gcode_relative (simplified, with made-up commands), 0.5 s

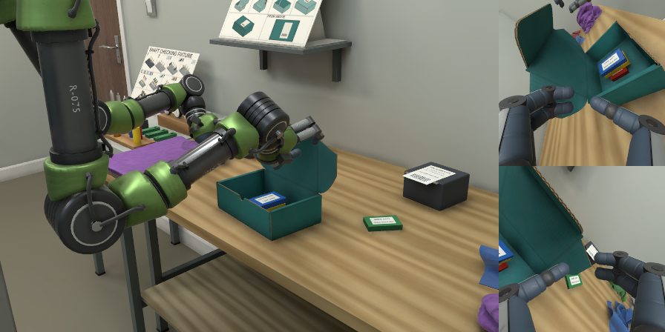R 575 -139 217, 94 23 -27, 35 -56 75, 33, tips 0 -26 130, 12 24 130, -12 24 130. L 584 149 140, 34 -89 -31, -59 5 -81, 21, tips 0 19 130, 12 -18 131, -12 -18 131. Base. Camera -138 -955 575, 53 77 -35, 82 -58 -4

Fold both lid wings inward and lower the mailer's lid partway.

T1 G91 G1 X21.0 Y-18.3 Z-14.4 A13.0 B8.3 C11.3 S32.6
T2 G91 G1 X17.5 Y14.0 Z0.7 A-11.2 B13.4 C8.6 S25.1
T2 M100 (thumb) 0.0 1.0 0.0
T2 M100 (index) 0.0 -2.7 0.2
T2 M100 (middle) 0.0 -2.6 0.1
